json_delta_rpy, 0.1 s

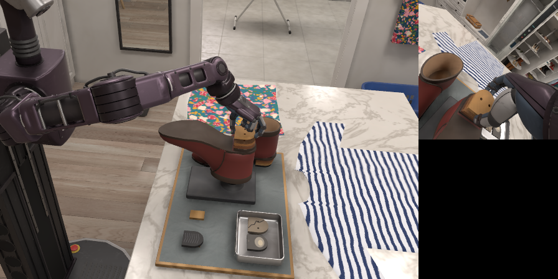R 614 -5 1122, 0 1 -100, 100 -1 0, 48, tips 13 8 105, 20 69 105, 5 69 105, -8 36 47, -18 35 43. Base. Camera 585 -879 1752, -6 79 -61, 99 11 4

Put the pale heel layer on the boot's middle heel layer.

{"arm": {"position": {"x": -1.2, "y": -0.6, "z": -0.1}, "grip": 0.41}}
